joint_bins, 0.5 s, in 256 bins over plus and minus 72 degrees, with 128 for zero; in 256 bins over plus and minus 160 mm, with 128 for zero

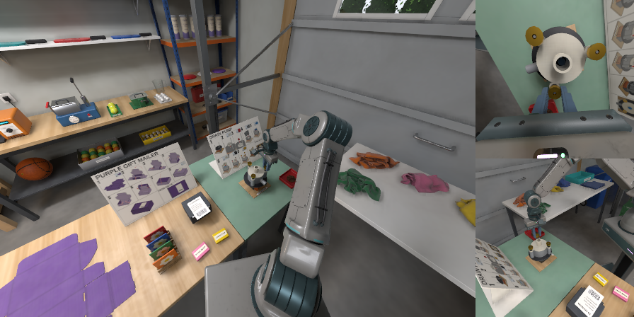R joints 36 49 32 91 -32 49 -98, 611 -147 154, 1 0 -100, 96 27 1, 24. Torso joints 604. Base. Camera 5 135 821, 72 -13 -68, -18 -98 0

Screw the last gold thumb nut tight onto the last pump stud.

110 123 100 127 155 122 222 0 128 128 128 128
